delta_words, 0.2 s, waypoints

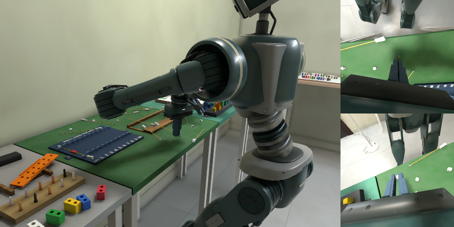R 156 385 1259, 54 69 -48, -67 0 -74, 9. L 40 411 1045, -5 100 7, -76 1 -65, 1. Base. Camera 446, 1 30 95, 100 -4 0

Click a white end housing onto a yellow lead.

R left 23 up 10 near 15 tipnear 1 cw 8 close 9 L left 8 up 26 ccw 5 close 1 B500500500
